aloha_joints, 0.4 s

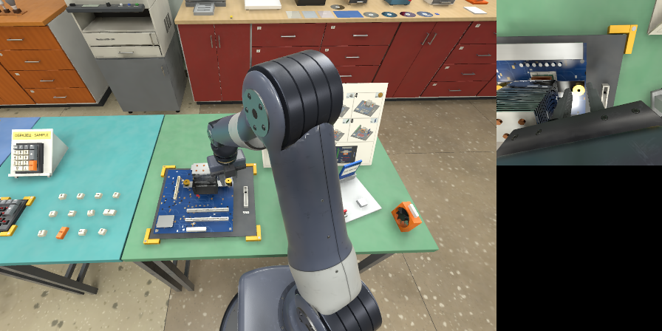R joints -29 40 91 1 49 11, 444 219 57, -1 1 -100, 30 -95 -1, 29. Torso joints 510. Base. Head 0 52. Camera 16 154 688, 62 0 -79, 0 -100 0
[-0.513, 0.691, 1.596, 0.014, 0.861, 0.196, 0.27, 0.510, 0.000, 0.000, 0.000, -0.002, 0.907]

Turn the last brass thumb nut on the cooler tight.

[-0.515, 0.695, 1.589, 0.010, 0.868, -0.690, 0.27, 0.510, 0.000, 0.000, 0.000, -0.003, 0.907]
